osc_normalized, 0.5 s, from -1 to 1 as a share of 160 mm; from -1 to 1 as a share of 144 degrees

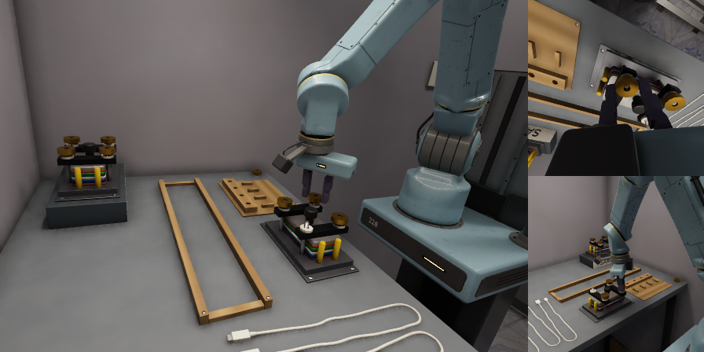R 436 -2 91, -9 -6 -99, -57 82 0, 29. Camera 769 461 318, -42 -84 -34, -91 41 11

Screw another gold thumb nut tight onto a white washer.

[-0.063, -0.019, -0.001, 0.000, -0.001, -0.297, 0.47]
